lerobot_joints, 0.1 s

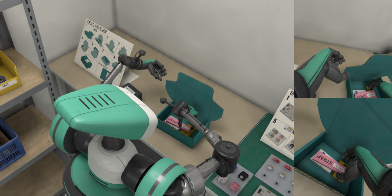R joints 86 19 -94 88 45 -68 76, 564 37 73, 0 4 -100, 100 7 0, 52, tips 15 13 125, 21 80 126, 4 81 126, -13 81 121, -28 83 110. L joints 42 35 -7 89 63 -67 39, 635 240 221, 15 -75 -65, -98 -22 3, 36, tips 15 -22 124, 21 -73 125, 4 -73 125, -12 -73 122, -28 -75 109. Torso joints 254. Base. Camera -379 -485 1269, 56 45 -70, 63 -77 0
{"right_j1.pos": 85.6, "right_j2.pos": 18.8, "right_j3.pos": -93.9, "right_j4.pos": 87.7, "right_j5.pos": 44.6, "right_j6.pos": -67.6, "right_j7.pos": 76.0, "right_grip.pos": 54, "right_thumb_x.pos": 15.1, "right_thumb_y.pos": 13.3, "right_thumb_z.pos": 124.6, "right_index_x.pos": 21.1, "right_index_y.pos": 80.2, "right_index_z.pos": 125.6, "right_middle_x.pos": 4.2, "right_middle_y.pos": 80.7, "right_middle_z.pos": 125.8, "right_ring_x.pos": -12.6, "right_ring_y.pos": 80.8, "right_ring_z.pos": 121.5, "right_little_x.pos": -27.9, "right_little_y.pos": 82.7, "right_little_z.pos": 109.6, "left_j1.pos": 41.9, "left_j2.pos": 35.3, "left_j3.pos": -7.4, "left_j4.pos": 89.2, "left_j5.pos": 63.3, "left_j6.pos": -67.3, "left_j7.pos": 39.2, "left_grip.pos": 38, "left_thumb_x.pos": 15.2, "left_thumb_y.pos": -21.6, "left_thumb_z.pos": 123.9, "left_index_x.pos": 20.8, "left_index_y.pos": -72.7, "left_index_z.pos": 125.0, "left_middle_x.pos": 4.2, "left_middle_y.pos": -72.6, "left_middle_z.pos": 125.4, "left_ring_x.pos": -12.4, "left_ring_y.pos": -73.0, "left_ring_z.pos": 121.8, "left_little_x.pos": -27.8, "left_little_y.pos": -75.0, "left_little_z.pos": 109.4, "t1.pos": 253.8, "forward.pos": 0.0, "left.pos": 0.0, "turn_left.pos": 0.0}

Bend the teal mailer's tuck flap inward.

{"right_j1.pos": 89.3, "right_j2.pos": 19.5, "right_j3.pos": -92.7, "right_j4.pos": 89.3, "right_j5.pos": 48.5, "right_j6.pos": -70.0, "right_j7.pos": 74.6, "right_grip.pos": 54, "right_thumb_x.pos": 15.2, "right_thumb_y.pos": 13.2, "right_thumb_z.pos": 124.6, "right_index_x.pos": 21.1, "right_index_y.pos": 80.0, "right_index_z.pos": 125.6, "right_middle_x.pos": 4.2, "right_middle_y.pos": 80.8, "right_middle_z.pos": 125.8, "right_ring_x.pos": -12.6, "right_ring_y.pos": 80.7, "right_ring_z.pos": 121.5, "right_little_x.pos": -27.4, "right_little_y.pos": 82.0, "right_little_z.pos": 109.5, "left_j1.pos": 41.8, "left_j2.pos": 35.3, "left_j3.pos": -7.5, "left_j4.pos": 89.2, "left_j5.pos": 63.3, "left_j6.pos": -67.2, "left_j7.pos": 39.1, "left_grip.pos": 38, "left_thumb_x.pos": 15.3, "left_thumb_y.pos": -21.4, "left_thumb_z.pos": 124.0, "left_index_x.pos": 20.7, "left_index_y.pos": -72.8, "left_index_z.pos": 125.0, "left_middle_x.pos": 4.2, "left_middle_y.pos": -72.4, "left_middle_z.pos": 125.9, "left_ring_x.pos": -12.4, "left_ring_y.pos": -73.3, "left_ring_z.pos": 121.8, "left_little_x.pos": -27.2, "left_little_y.pos": -75.3, "left_little_z.pos": 109.1, "t1.pos": 255.0, "forward.pos": -0.1, "left.pos": -0.1, "turn_left.pos": 0.0}
